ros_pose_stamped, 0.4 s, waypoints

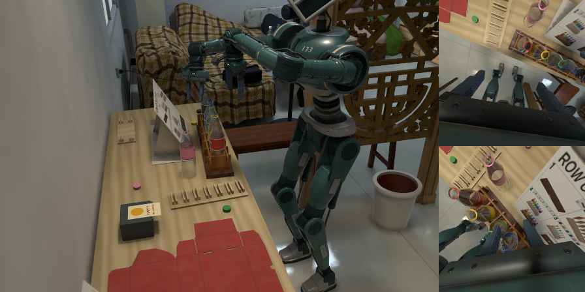R 522 -193 284, 17 23 -96, 78 -62 -1, 48. L 413 25 380, 0 0 -100, 0 -100 0, 110. Base. Camera 952 1461 971, -27 -83 -48, -94 33 -4
right_pose: {position: {x: 0.5222, y: -0.1926, z: 0.2840}, orientation: {x: -0.892, y: -0.429, z: -0.130, w: 0.066}}
right_gripper: {position: 0.0477}
left_pose: {position: {x: 0.4132, y: 0.0253, z: 0.3797}, orientation: {x: -1.000, y: -0.001, z: 0.000, w: 0.000}}
left_gripper: {position: 0.1100}
base: {forward: 0.0000, left: 0.0000, turn_left: 0.000}

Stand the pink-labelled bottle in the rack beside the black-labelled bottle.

right_pose: {position: {x: 0.5975, y: -0.0618, z: 0.2792}, orientation: {x: -0.891, y: -0.428, z: -0.133, w: 0.066}}
left_pose: {position: {x: 0.4131, y: 0.0253, z: 0.3799}, orientation: {x: -1.000, y: -0.001, z: 0.000, w: 0.000}}
base: {forward: 0.0003, left: 0.0000, turn_left: 0.000}
